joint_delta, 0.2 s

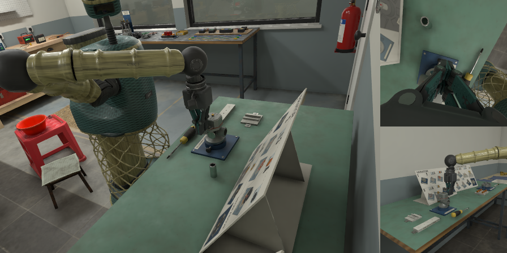R joints 141 52 44 108 -63 -81 133, 682 -328 119, 0 0 -100, -100 3 0, 0. Torso joints 466. Camera 1048 -977 574, -46 73 -51, 88 46 -13

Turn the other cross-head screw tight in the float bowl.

R495500502490505495488501
